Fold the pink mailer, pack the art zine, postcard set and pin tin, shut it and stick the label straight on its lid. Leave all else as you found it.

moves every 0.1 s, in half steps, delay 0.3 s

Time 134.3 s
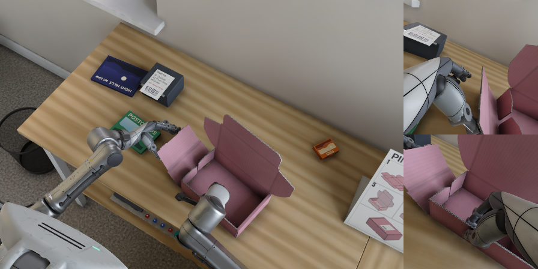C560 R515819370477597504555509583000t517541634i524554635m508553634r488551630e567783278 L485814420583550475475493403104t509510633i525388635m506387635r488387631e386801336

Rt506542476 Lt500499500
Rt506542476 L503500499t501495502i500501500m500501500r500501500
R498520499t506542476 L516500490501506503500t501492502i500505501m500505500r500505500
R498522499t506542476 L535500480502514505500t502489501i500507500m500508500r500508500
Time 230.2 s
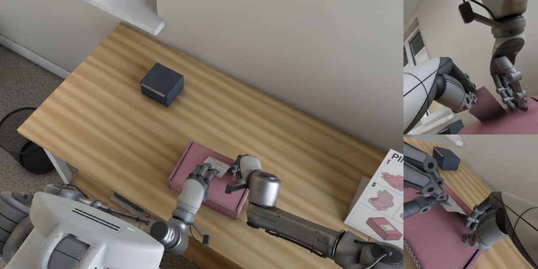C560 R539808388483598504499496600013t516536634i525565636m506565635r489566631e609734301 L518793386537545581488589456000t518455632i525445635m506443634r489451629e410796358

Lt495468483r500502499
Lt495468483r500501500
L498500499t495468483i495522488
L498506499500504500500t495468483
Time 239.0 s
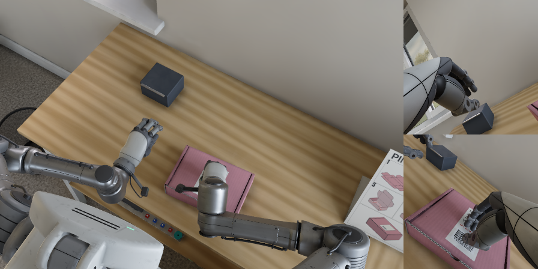C560 R513806378485599498530506595013t516536634i525565636m506565635r489566631e594748317 L475790416534557575477582448015t516465635i525434635m506434635r488433632e365763377

R500518496
R500510496
hold
Rm500502502
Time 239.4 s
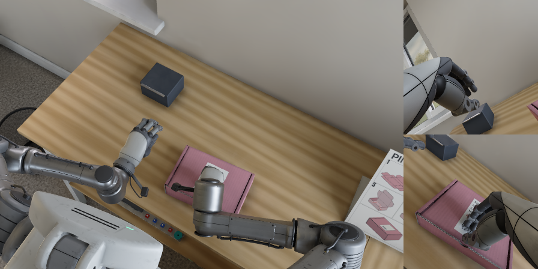C560 R512809376484599495532510594012t516536634i525565636m507564634r489565631e593749317 L475791416534557575477582448015t516465635i525434635m506434635r488433632e365763377

hold
Rm499503502
Rr500501501
L502498496
Rm500504503 L505498496
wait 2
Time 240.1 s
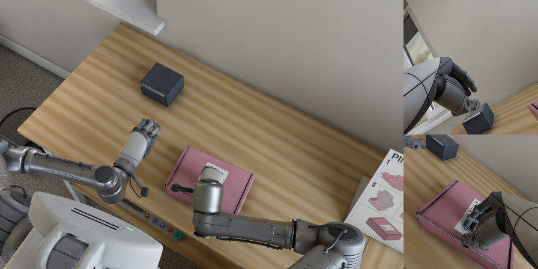C560 R511809376484599495531510594012t516536634i525565636m506564634r489565631e593750317 L475791416534557575477582448015t516465635i525434635m506434635r488433632e365763377

Rm500505503
Rr500501500
R501498494t499496500i500504500m501509503r500505500 L498498499t499503500i500497500m500497500r500497500
R501476494t499493500i500507500m501514503r500508500 L495496502t499507500i500493500m500493500r500494500
R509458496501500503500t498490500i500510500m500518502r500510500 L490492502t498509500i500490500m500490500r500491500
R521452495503500504500t498489500i500510500m500511499r500510500e526466489 L490490502t498510499i500489500m500489500r500490500
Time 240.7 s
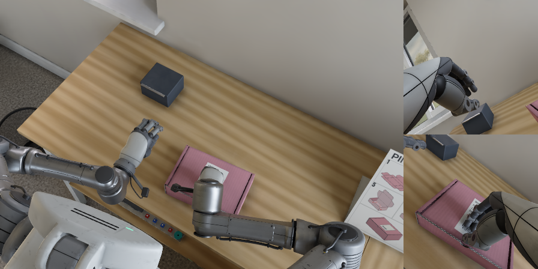C560 R511808376484599494531510594014t516535634i525566636m506565635r489567631e593749317 L475791416534557575477582448017t516466635i525433635m506433635r488432632e365763377

R553454489507504508500t498489500i500511500m500506498r500510500e551460452 L493494501t498511499i500489500m500490500r500489500
R598456480512508515500t498489500i500511500m500505499r500510500e579456394 Lt498511500i500490500m500490500r500489500
R635462473517508520500t498491500i500510500m500506499r500509500e590448346 L499498497t498509500i500492500m500491500r500491500
R656466468519510523500e585432317 Li500495500
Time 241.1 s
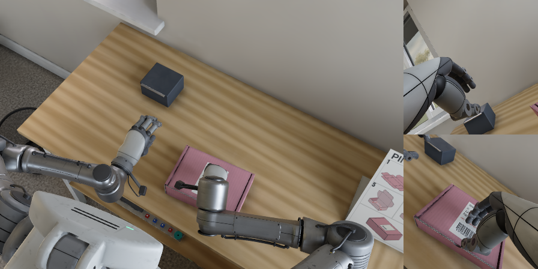C560 R517799375481598497532509594042t514523634i525579636m507583636r489580632e599743313 L473790417534557575477582448042t514478634i525420635m506420635r488420632e363761377

R647470467518510523500
R625474474516508517500
R585482483512506513500
R538492492
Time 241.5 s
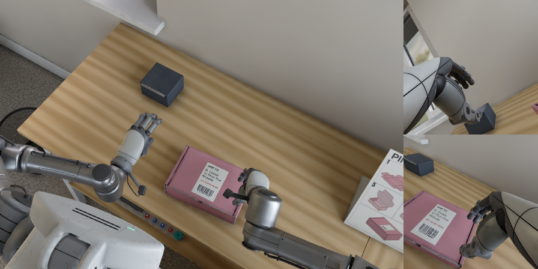C560 R547792370466593511538503593058t513514634i525589636m507588635r489589632e616730278 L473789417534557575476582448059t513486634i525412635m507411635r488411632e363761377

hold
hold
hold
hold
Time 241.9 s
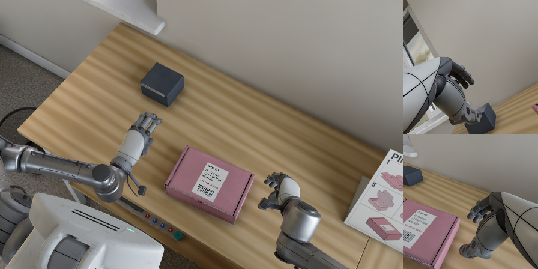C560 R558789368461591516540500592059t513514634i525589636m507588635r489589632e618724265 L473790417534557575476582448059t513486634i525412635m507411635r488411632e363761377

L499498497
hold
L496498498
hold
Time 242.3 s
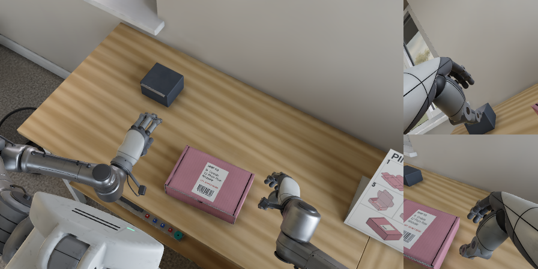C560 R558789368461591516540500592059t513514634i525589636m507588635r489589632e618724265 L473789417534557575476582448059t513486634i525412635m507411635r488411632e363761377

R499498497
hold
hold
hold
hold
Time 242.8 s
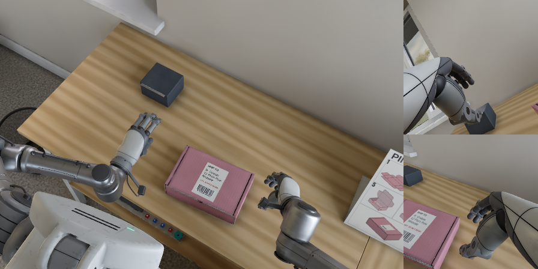C560 R558789368461591516540500592059t513514634i525589636m507588635r489589632e618724265 L473789417534557575476582448059t513486634i525412635m507411635r488411632e363761377

hold
hold
hold
hold
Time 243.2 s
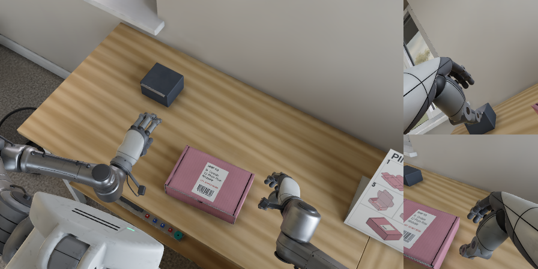C560 R558789368461591516540500592059t513514634i525589636m507588635r489589632e618724265 L473789417534557575476582448059t513486634i525412635m507411635r488411632e363761377

hold
hold
hold
hold
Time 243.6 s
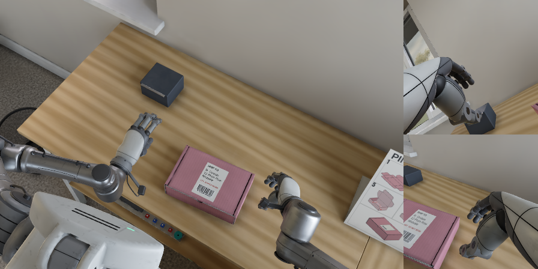C560 R558789368461591516540500592059t513514634i525589636m507588635r489589632e618724265 L473789417534557575476582448059t513486634i525412635m507411635r488411632e363761377

done
